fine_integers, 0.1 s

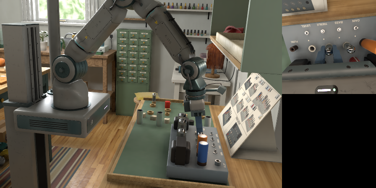R 595 -131 93, 18 0 -98, 2 -100 0, 19. Base. Camera 545 -1118 496, -16 95 -28, 98 17 4
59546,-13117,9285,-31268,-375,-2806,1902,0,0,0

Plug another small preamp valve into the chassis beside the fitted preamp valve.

59551,-13122,9473,-31267,-373,-2803,3402,-6,1,-3
